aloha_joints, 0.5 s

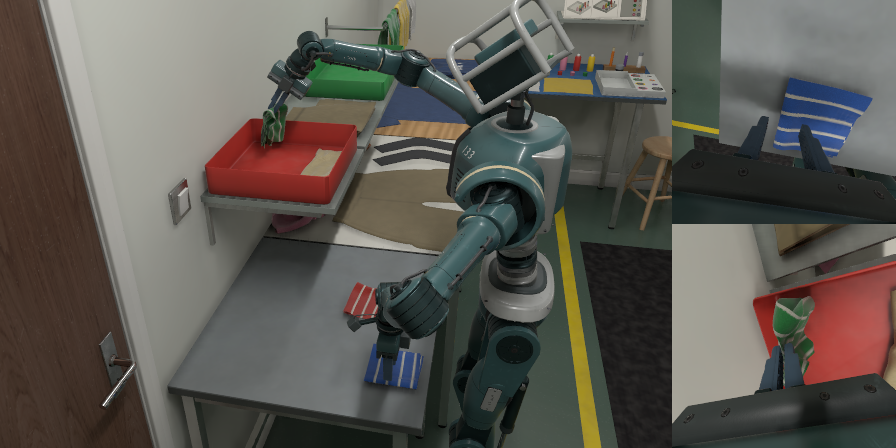R joints 112 29 -93 60 -95 78 122, 676 -224 498, 55 0 -84, -84 -1 -55, 5. L joints 73 68 -123 129 -131 60 75, 252 275 60, 0 1 -100, 1 -100 -1, 43. Torso joints 506. Base. Camera 87 1351 1095, 22 -83 -51, -97 -24 -3
[1.277, 1.193, -2.152, 2.259, -2.282, 1.043, 1.312, 0.39, 1.950, 0.510, -1.615, 1.056, -1.651, 1.362, 2.121, 0.04, 0.506, 0.000, 0.000, 0.000]

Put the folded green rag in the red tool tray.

[1.277, 1.193, -2.152, 2.259, -2.282, 1.043, 1.313, 0.39, 1.902, 0.503, -1.619, 1.034, -1.666, 1.308, 2.117, 0.00, 0.506, 0.000, 0.000, 0.000]
